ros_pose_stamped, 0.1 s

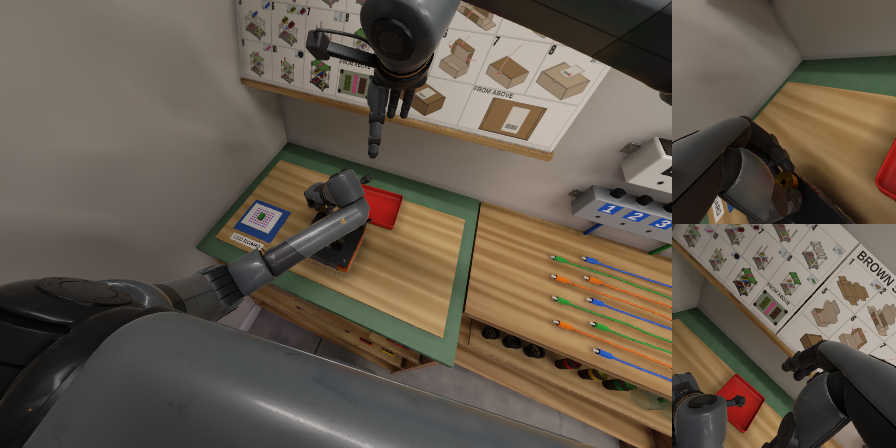R 504 48 453, 0 0 -100, 100 0 0, 96, tips 17 -13 122, 29 106 123, 6 107 125, -18 107 121. L 562 187 103, 1 -1 -100, -49 -87 0, 18, tips 18 -30 123, 25 -63 124, 6 -65 124, -13 -42 57. Base. Head 16 56. Camera 120 18 713, 54 15 -83, 28 -96 0
right_pose: {position: {x: 0.5041, y: 0.0482, z: 0.4532}, orientation: {x: -0.707, y: -0.707, z: 0.001, w: 0.000}}
right_gripper: {position: 0.0960}
right_thumb: {thumb_x: 0.0168, thumb_y: -0.0127, thumb_z: 0.1219}
right_index: {index_x: 0.0291, index_y: 0.1060, index_z: 0.1235}
right_middle: {middle_x: 0.0056, middle_y: 0.1070, middle_z: 0.1246}
right_ring: {ring_x: -0.0180, ring_y: 0.1068, ring_z: 0.1211}
left_pose: {position: {x: 0.5619, y: 0.1867, z: 0.1029}, orientation: {x: 0.968, y: -0.252, z: 0.008, w: 0.003}}
left_gripper: {position: 0.0180}
left_thumb: {thumb_x: 0.0184, thumb_y: -0.0297, thumb_z: 0.1230}
left_index: {index_x: 0.0250, index_y: -0.0634, index_z: 0.1239}
left_middle: {middle_x: 0.0056, middle_y: -0.0648, middle_z: 0.1242}
left_ring: {ring_x: -0.0135, ring_y: -0.0421, ring_z: 0.0567}
base: {forward: 0.0000, left: 0.0000, turn_left: 0.000}
head: {pan: 0.279, tilt: 0.977}

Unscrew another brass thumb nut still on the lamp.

right_pose: {position: {x: 0.5027, y: 0.0492, z: 0.4538}, orientation: {x: -0.707, y: -0.707, z: 0.000, w: 0.000}}
left_pose: {position: {x: 0.5601, y: 0.1894, z: 0.1017}, orientation: {x: 0.994, y: -0.106, z: 0.002, w: 0.000}}
left_gripper: {position: 0.0030}
left_thumb: {thumb_x: 0.0178, thumb_y: -0.0443, thumb_z: 0.1190}
left_index: {index_x: 0.0240, index_y: -0.0558, index_z: 0.1226}
left_middle: {middle_x: 0.0056, middle_y: -0.0563, middle_z: 0.1211}
left_ring: {ring_x: -0.0135, ring_y: -0.0428, ring_z: 0.0560}
base: {forward: -0.0001, left: 0.0000, turn_left: 0.000}
